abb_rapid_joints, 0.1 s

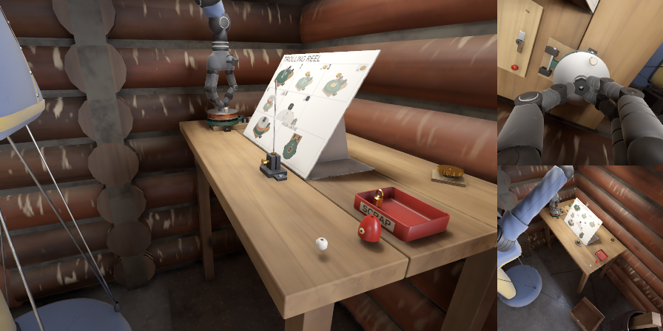R joints 119 -6 -125 93 -51 26 -11, 714 213 944, 0 0 -100, -94 -34 0, 17, tips 0 -21 176, 15 20 177, -15 18 177. Torso joints 667. Base. Camera 404 -792 1083, 36 86 -36, 92 -38 0
MoveAbsJ [118.5,-5.9,-124.6,93.0,-50.9,26.2,-10.7], vmax, fine, tool0;
g_MoveTo 16.8;
Set_thumb [0.0,-20.6,175.5];
Set_index [15.2,19.5,177.0];
Set_middle [-15.2,17.8,176.9];
Set_torso [666.8];
Set_base [0.0,0.0,0.0];

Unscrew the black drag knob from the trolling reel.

MoveAbsJ [121.3,-7.6,-128.2,93.8,-45.6,28.2,-34.5], vmax, fine, tool0;
g_MoveTo 2.0;
Set_thumb [0.0,6.6,162.3];
Set_index [15.2,-0.5,169.0];
Set_middle [-15.2,-1.0,169.6];
Set_base [0.0,-0.1,0.0];
